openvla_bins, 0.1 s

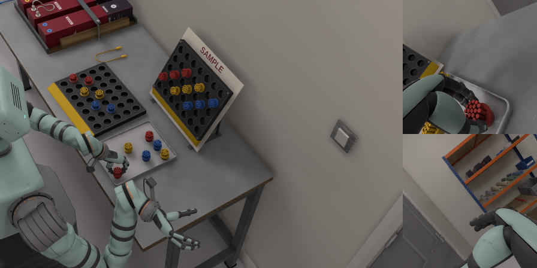R -18 251 1417, 98 6 19, 7 78 -62, 81, tips 13 -10 103, 18 89 104, 3 90 105. L -314 138 1975, -7 62 78, -97 14 -20, 24, tips 12 -19 105, 20 -56 106, 6 -56 106. Base. Camera 2491, 11 -62 -78

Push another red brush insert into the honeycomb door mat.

128 128 128 128 128 128 255 128 128 128 128 128 128 128 128 128 128 128 128 128 128 128 24 128 125 127 128 130 127 128 129 127 128 128 128
